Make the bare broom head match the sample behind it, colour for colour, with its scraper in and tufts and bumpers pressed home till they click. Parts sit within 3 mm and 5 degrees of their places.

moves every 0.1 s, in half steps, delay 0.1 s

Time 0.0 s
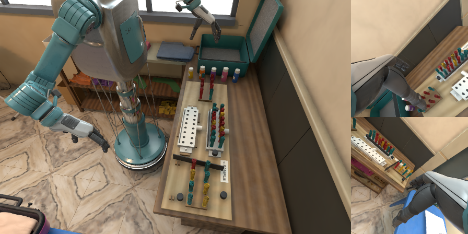C548 R426631340500600500597500476096t515488623i521606624m504606625e366612396 L533597461500600500403500524096t515512623i521394624m504394625e517561539

hold
B501496501
B502486502
B504474504
B507462505
B509451507
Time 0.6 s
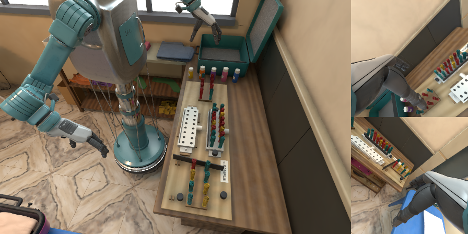C548 R427630330500600500597500477096t515488623i521606624m504606625e366612384 L532597452500600500403500523096t515512623i521394624m504394625e515561530

B510444508
B510442509
B510442509
B510444508
B509449507
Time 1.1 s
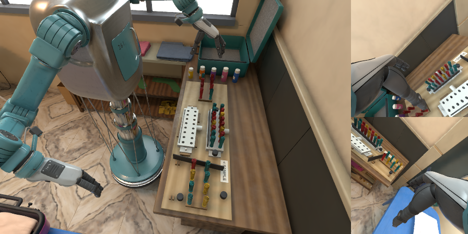C548 R430631297500600500598500480096t515488623i521606624m504606625e368612350 L532597423500600500402500520096t515512623i521394624m504394625e512561500

B507458506
B505469505
B504481503
hold
hold
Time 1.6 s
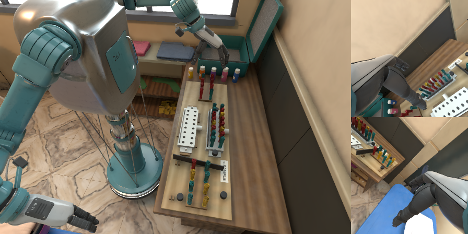C548 R433631281500600500598500482096t515488623i521606624m504606625e369612334 L532597408500600500402500518096t515512623i521394624m504394625e511561486

hold
hold
hold
hold
hold
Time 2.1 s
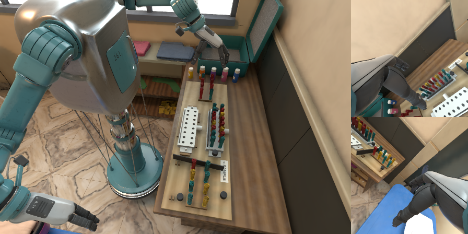C548 R433631282500600500598500482096t515488623i521606624m504606625e369612334 L532597409500600500402500518096t515512623i521394624m504394625e511561487

hold
hold
hold
Le500514500
Le500536492
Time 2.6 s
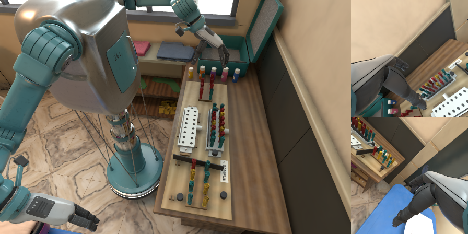C548 R433631282500600500598500482096t515488623i521606624m504606625e369612334 L532597409500600500402500518096t515512623i521394624m504394625e511562487

Le498550486
Le496552487
Le495540485
hold
hold
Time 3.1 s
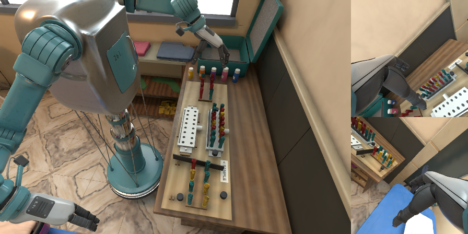C548 R433631282500600500598500482096t515488623i521606624m504606625e369612334 L532597409500600500402500518096t515512623i521394624m504394625e510572484

hold
Re491490499
Re474472496
Re465460494
Re464454492
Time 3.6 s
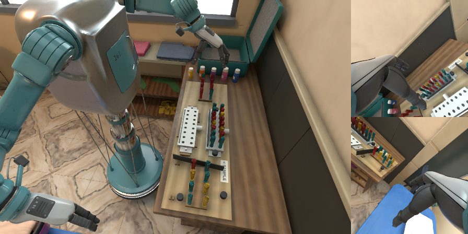C548 R432631282500600500598500482096t515488623i521606624m504606625e364607333 L532597409500600500402500518096t515512623i521394624m504394625e510572484

Re466452492
hold
hold
hold
R504500501 L501502504m500501500
R524504509500498500500t500506501i500494501m500494500e517518495 L502516520500502500500t500494501i500506501m500506500e501494529
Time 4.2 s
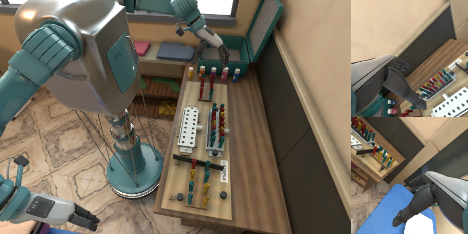C548 R433631282500600500598500482096t515488623i521606624m504606625e360601332 L532597410500600500402500518096t515512623i521394624m504394625e510572484

R549508516t500511501i500489501m500488500e531526486 L505536542500504500500t500489501i500511501m500512500e499500557
R577510524500496500500t500511501i500488501m500488500 L510552564500506500500t500489501i500512501m500512500e493520578
R596510531500494500500t500512500i500488500m500488500 L512564578500508500500t500488500i500512500m500512500e484534595
R602512533500494500500t500512500i500489500m500488500 L512570584500508500500t500488500i500511500m500512500
R602514533499496498500t500512500i500490500m500488500 L512572586500508500500t500488500i500511500m500512500
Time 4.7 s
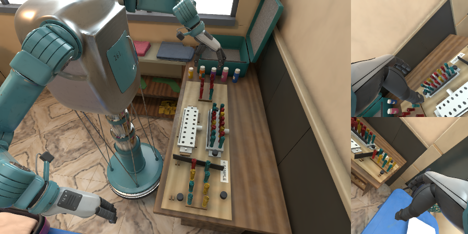C548 R451633288499600500599501486072t515503624i521589626m504590625e371605324 L534610425501600500403501523071t515497624i521411626m504410625e507578505

R602514533499496498500t500512500i500489500m500488500 L512572586501508502500t500488500i500511500m500512500e458540593
R602512533499494498500t500507500i500496500m500498500 L512570584501508502500t500489500i500511500m500512500
R602512533500494500500t500499500m500499500 L512570584500508500500t500490500i500511500m500510500
R602514533500494500500t500502500i500498500m500497500 L510570585500508500500t500492500i500506500m500505500
R602514533499494498500t500509499i500492499m500495499 L510570587500508500500t500497500i500503500m500503500
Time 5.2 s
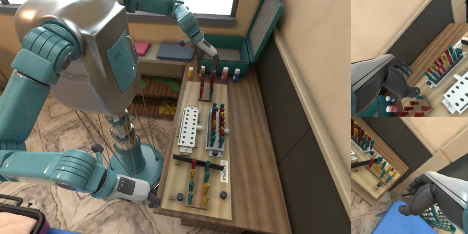C548 R479637297499600500600501490051t515514625i521579626m504580625e389603311 L537629448500600500405500530037t515480625i521428626m504428625e494585529

R602514533501494497500t500501500i500498500m500498500e587498471 L512568584500508500500t500501500i500502500m500501500
R602514533501494497500t500504500i500497500m500498500e593508483 L510558572500508500500t500497499i500504499m500503499
R604514532t500498500i500502500m500500501e597516497 L509546556500506500500t500498500i500500499m500501500
R604514532499496498500e602524512 L506534538i500499500
R605514534499494498500e604530524 L503522524500502500500
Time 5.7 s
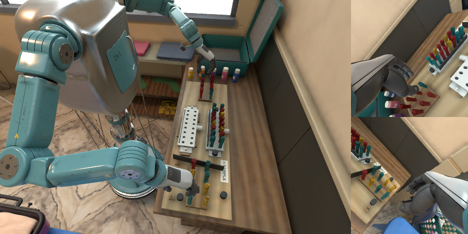C548 R506641306499600500600501495042t515519624i521575625m504576626e415605307 L540644467500600500407500537030t515476624i521431625m504431625e483585541

R605514534501492497500 L502510512
R606514536501494497500m500500499 L501502504
R606512536499494498500
R601512535499494498500
R587512531499494498500
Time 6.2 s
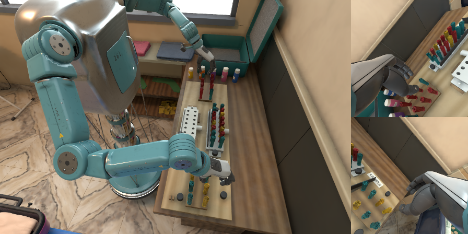C548 R534644315499600500600501501044t515518624i521576625m504576625e443609317 L540647469500600501407500538031t515476625i521430625m504430625e482585542

R570510524
R550506518499498498500
R531504513499498498500
R514504506
hold
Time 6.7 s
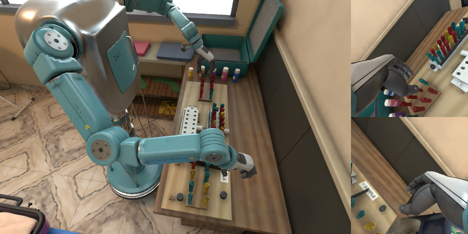C548 R549646320500600500600500504044t515518624i521576625m504576625e454607323 L540646469500600500407500537031t515476625i521430625m504430625e483585542

R500500500
hold
hold
R500510500e501510502 L500510500e496518499
R500526500e503528503 L500526500e491546499
R500542500e503542503 L500542500e489568497
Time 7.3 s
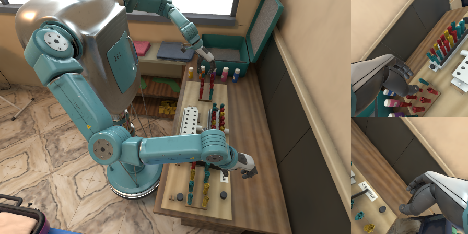C548 R549649320500600500600500504044t515518624i521576625m504576625e454610324 L540649469500600500407500537031t515476625i521430625m504430625e482590541

R502552499e501548502 L500552500e488574495
R502550499e503546501 L500550500e491568497
R500542500e502544499 L500542500e493560498
R498538501e501544497 L500538500e496556499
R498538501e501544497 L500538500e496556499
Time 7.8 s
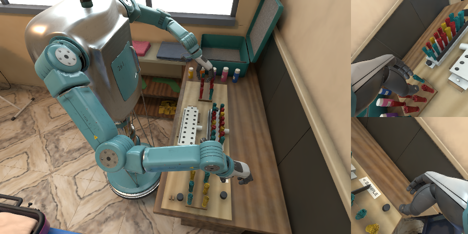C548 R549661320500600500600500504044t515518624i521576625m504576625e454620324 L540661469500600500407500537031t515476625i521430625m504430625e479605541

R500538500e501544497 L499538498e495558497
R500532500e503542495 L500534500e493558498
R500520500e502536493 L500522500e493554498
Re503518495 L500506500e495532497
Le496512499
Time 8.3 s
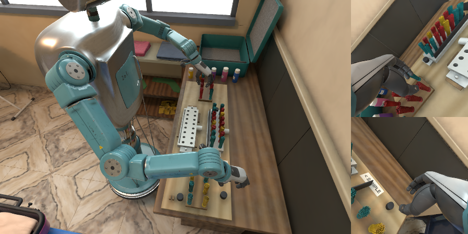C548 R549669320500600500600500504044t515518624i521576625m504576625e454632323 L540669469500600500407500537031t515476625i521430625m504430625e478621540

hold
hold
hold
R500524500 L493498519
R498546501 L486492542
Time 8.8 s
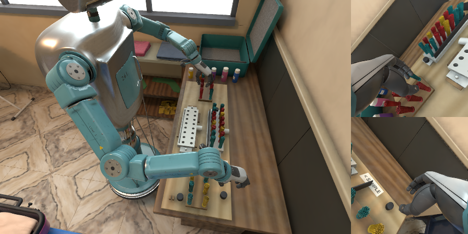C548 R549670320500600500600500504044t515518624i521576625m504576625e454632323 L540668471500600501407500537031t515476625i521430625m504430625e477620541

R497568503 L480488563
R499578503502500499500 L476488572498500501500
R499570503 L480492563
R501550502500500500500 L485496547
R501532502 L492502528
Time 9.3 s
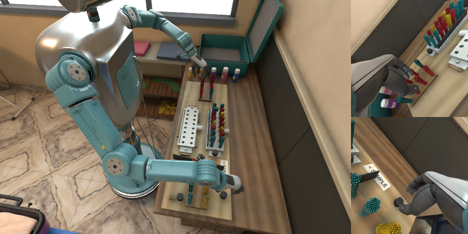C548 R549686320500600501600500504044t515518624i521576625m504576625e454636327 L535666485500600500407500538031t515476625i521430625m504430625e468609552

R500518500 L496508514
R500510500
L501504502
L500502500
hold
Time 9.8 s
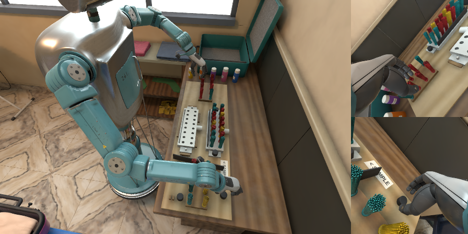C548 R549690321500600500600500504044t515518624i521576625m504576625e454636328 L534667488500600500407500537031t515476625i521430625m504430625e466606554

hold
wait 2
R499518498t500505500i500495500m500496500
R499534498
R500532500i500495500m500496500
R501518502t500503500i500496500m500496500
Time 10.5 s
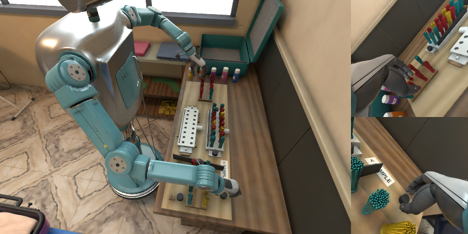C548 R549695320500600501600500504035t515522624i521571625m504572625e455637330 L534667488500600500407500537031t515476625i521430625m504430625e466606554

R501508502t500503500i500496500m500496500
R500504500t500503500i500496500m500496500
Rt500504500i500496500m500496500
Rt500504500i500496500m500496500
Rt500504500i500495500m500496500
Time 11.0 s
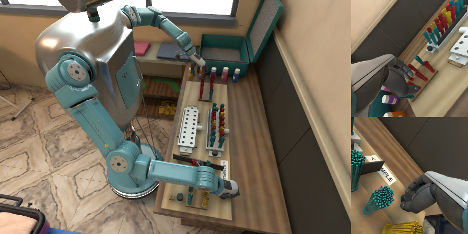C548 R549696320500600500600500504025t515526624i521565625m504566625e455637330 L534667488500600500407500537031t515476625i521430625m504430625e466606554

Rt500499500i500495500m500496500
Rt500506499i500497499m500499500
Rt501519494i499491496m500496498
Rt503530490i499485494m500493497
Rt503530488i499482493m500491496
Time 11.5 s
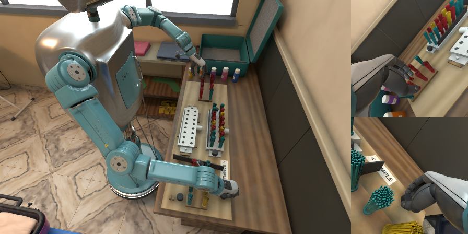C548 R549696320500600500600500504019t515530624i521563625m504565625e455637330 L534667488500600500407500537031t515476625i521430625m504430625e466606554

R500496500t503528489i499481493m501489496
R500474500
R499450504
R496430526
R490422549
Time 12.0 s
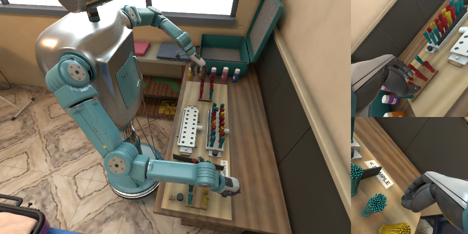C548 R548687323500600500600500504018t516530624i520562625m504564625e453637328 L534667488500600500407500537031t515476625i521430625m504430625e466606554

R486428569
R484438583
R484446589
R484450589
R481466594
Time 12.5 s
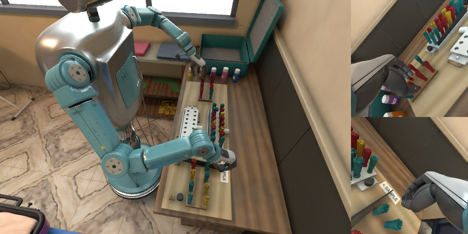C548 R544670344500600500600500503018t516530624i520562625m505564625e451640330 L534667488500600500407500537031t515476625i521430625m504430625e466606554

R481480600
R482486602
R482488602
R482490602
R480494603
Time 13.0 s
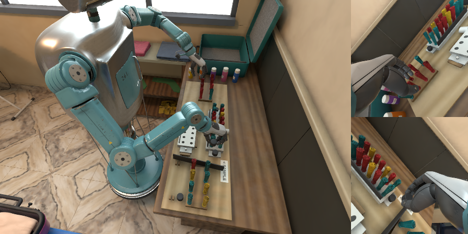C548 R539666372500600500600500503018t516530624i520562625m505564625e454644341 L534667488500600500407500537031t515476625i521430625m504430625e466606554

R480500603
R482506602e520500536
R482514602e527490519
R480522598e520496531
R480528598e510506553
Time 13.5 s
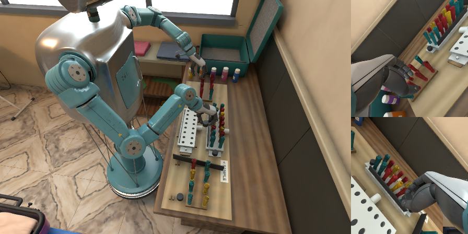C548 R534668399500600500600500503018t516530624i520562625m505564625e459645352 L534667488500600500407500537031t515476625i521430625m504430625e466606554

R480530598
R480532598
R482534598
R482532598e516490552
R480532598e533476538
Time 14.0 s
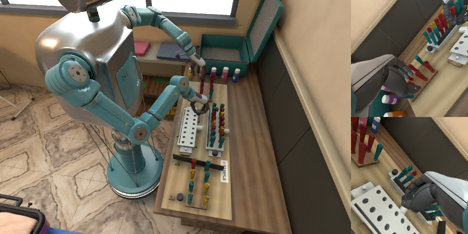C548 R529676423500600500600500504018t516530624i520562625m505564625e459647366 L534667488500600500407500537031t515476625i521430625m504430625e466606554

R482532596e539470538
R482532591e535468546
R485530574e526472542
R489528552e516480533
R493526525e509488516
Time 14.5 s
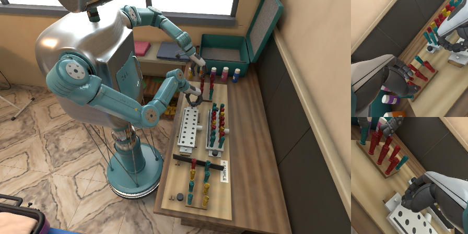C548 R524686448500600500600500503018t516530624i520562625m505564625e468639380 L534667488500600500407500537031t515476625i521430625m504430625e466606554

R499520509e508492504
R501512502e508494498
R500506500t502527489m500489495e508494498
hold
hold
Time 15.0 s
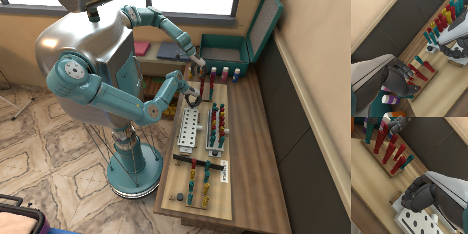C548 R524689449500600500600500504018t515530624i520562625m504564625e470637380 L534667488500600500407500537031t515476625i521430625m504430625e466606554

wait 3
R501502502
R499506503e507492502
R499510503e510490499
R502512499e508492500
R502514499
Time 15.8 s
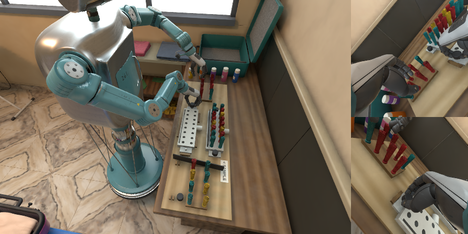C548 R524690449500600500600500504018t515530624i520562625m504564625e471635380 L534667488500600500407500537031t515476625i521430625m504430625e466606554

R500514500
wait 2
R500500500
hold
R500502500
R500512500
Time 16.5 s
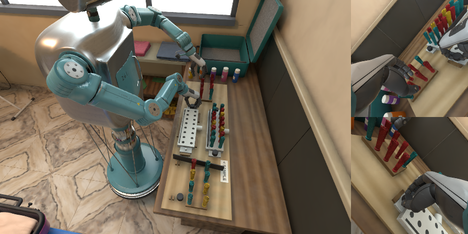C548 R524693449500600500600500504018t515530624i520562625m504564625e471636380 L534667488500600500407500537031t515476625i521430625m504430625e466606554

R500522500
R500524500
R499528498
R499528498t503528489m501491498
hold
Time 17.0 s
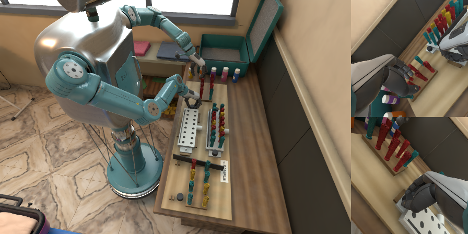C548 R524695449501600501600499504017t515530624i520560624m504563623e470636381 L533667488500600500407500537031t515476625i521430625m504430625e466606554

hold
hold
R497514497t501515496i500492498m500496499
R497504497t501500500i500499500m500499500
R497504497t500499500i500501500m500501500
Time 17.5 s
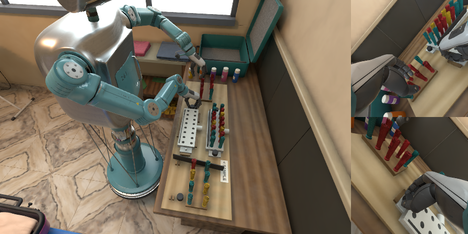C548 R524694449501600501600499504018t515529624i520561624m504563625e470636381 L534667488500600500407500537031t515476625i521430625m504430625e466606554

Rt500499500i500501500m500501500
Rt500499500i500502500m500502500
Rt500498500i500502500m500502500
R499500498t500494500i500507500m500506500
R499494498t499493500i501507500
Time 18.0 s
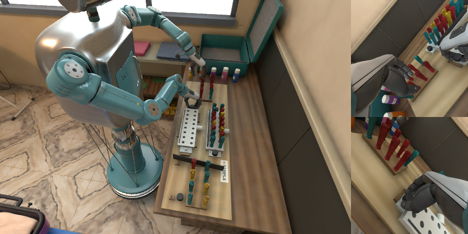C548 R524695449500600500600500504023t516527624i520564625m504566625e470636381 L534667488500600500407500537031t515476625i521430625m504430625e466606554

R501472497t499494500e516486491
R500452494500496500500t500499501i501502501e530472476 L501500497
R497450470500486500500e530476442 L507504481
R494462439498476501500i500501500e512494412 L513508460
R492478421499470503500t500501500 L518512438
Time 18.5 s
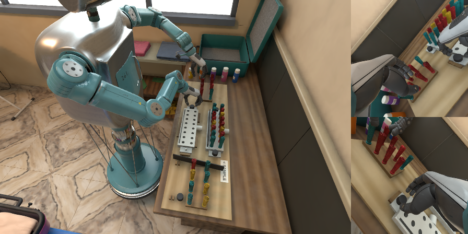C548 R523686445500600500599500511035t515522625i521571626m504571625e475633369 L535668486500600499407500537031t515476625i521430625m504430625e468610551

R492490414501466502500 L521514426
R492496413500464500500 L518518438
R491498411500464500500 L513516456
R489498411501466502500e482468397 L507512475
R490498413501466502500e480460403 L503510489
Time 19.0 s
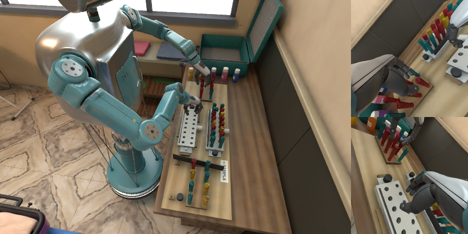C548 R521683421500600500591500542034t515522625i521571625m504571625e471628340 L539671470500600500407500538031t515476625i521430625m504430625e476622540

R490498413500464500500e476458411 L501508497
R492498413500464500500e474454418
R492498413501466502500
R492498413501466502500 L500500500
R490498413499464503500
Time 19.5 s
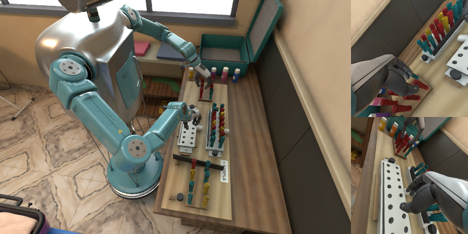C548 R518682397500600500572500569034t515522625i521571625m504571625e464616318 L540673470500600500407500537031t515476625i521430625m504430625e476623540

R489500411498464501500
R491500411500466500500
R492498413501466502500
R492498413501464502500
R491500417500464500500
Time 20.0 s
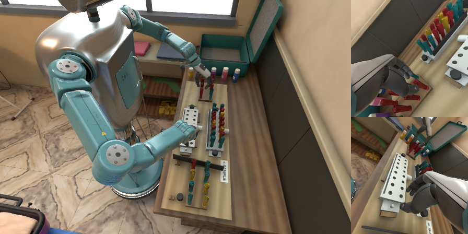C548 R515682373500600500547500588034t515522625i521571625m504571625e456606307 L540673470500600500407500537031t515476625i521430625m504430625e476623540

R492506435500472500500
R495514456500480500500
R497516476
R499514490498496501500
R501510496
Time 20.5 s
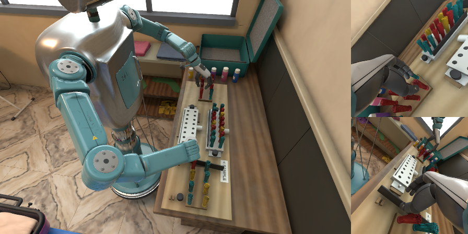C548 R514684360500600500529500596034t515522625i521571625m504571625e453607306 L540673470500600500407500537031t515476625i521430625m504430625e476623540

R499506498500498500500
hold
hold
hold
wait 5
R502520499t500506500i500496501m500496501 L497514499t500495500i500505500m500505500
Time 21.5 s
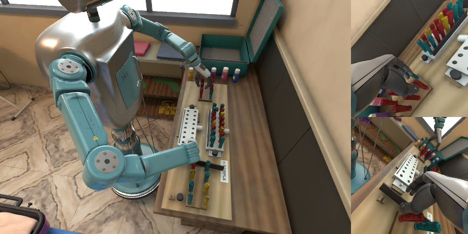C548 R514685360500600500528500596034t515522625i521571625m504571625e453608306 L540673470500600500407500537031t515476625i521430625m504430625e476623540

R502536499 L497528499502498499500
R500534500t500506500i500495500m500495500 L497528499t500495500i500505500m500505500
R502520499t500505500i500493500m500494500 L500518500t500495500i500505500m500505500
R500510500t500505500i500493500m500494500 Lt500496500i500505500m500505500
Rt500505500i500494500m500495500 L500504500t500495500i500506500m500505500
